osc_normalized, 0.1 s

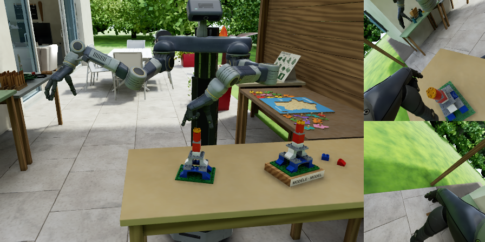R 562 -540 297, 0 0 -100, 91 -41 0, 96, tips 15 -12 123, 21 106 124, 4 106 125, -13 107 122, -28 104 102. L 595 111 233, 0 0 -100, -5 100 0, 70, tips 16 11 123, 15 -105 124, 6 -43 74, -10 -40 66, -22 -39 60. Base. Camera 1654 354 632, -91 -26 -33, -28 96 0

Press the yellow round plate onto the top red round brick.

[0.000, 0.000, 0.000, 0.000, 0.000, 0.000, -1.00, 0.000, 0.000, 0.000, 0.000, 0.000, 0.000, 0.000, 0.000, 0.000, 0.000, 0.000, 0.000, 0.000, 0.000, 0.000, -0.005, -0.004, -0.004, 0.000, 0.000, 0.000, -0.27, 0.003, -0.084, 0.010, 0.003, 0.081, 0.009, 0.000, 0.000, 0.000, 0.000, 0.000, 0.000, 0.000, 0.000, 0.000, 0.000, 0.000, 0.000]
